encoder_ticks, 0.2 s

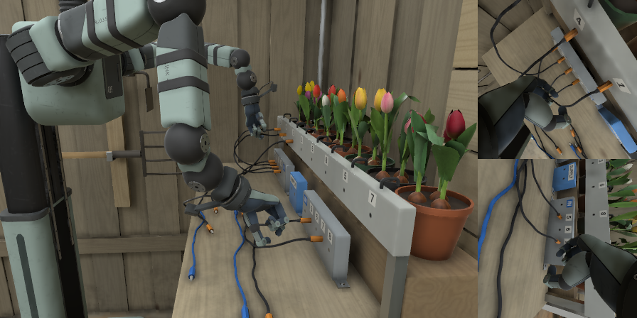R joints 111 19 -24 107 -52 33 -91, 506 -328 884, 41 -29 -86, 69 72 8, 13, tips 14 21 90, 14 57 92, 6 37 62, -8 34 56. L joints 106 45 67 90 64 -10 63, 554 220 983, 30 -70 -65, 9 -66 75, 12, tips 14 -22 90, 14 -57 91, 6 -37 63, -8 -34 55. Torso joints 797. Base. Camera 405 -891 1198, 5 96 -26, 100 -6 -1
3314,2264,1776,3266,1454,2426,1015,13,14,21,90,14,57,92,6,37,62,-8,34,56,3249,2562,2810,3077,2773,1937,2760,12,14,-22,90,14,-57,91,6,-37,63,-8,-34,55,797,0,0,2048

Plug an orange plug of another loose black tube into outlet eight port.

3318,2265,1792,3285,1549,2502,1110,13,14,22,90,14,57,92,6,37,63,-8,34,56,3249,2561,2810,3077,2773,1937,2760,12,14,-22,90,14,-58,91,6,-37,63,-8,-34,55,797,0,0,2048
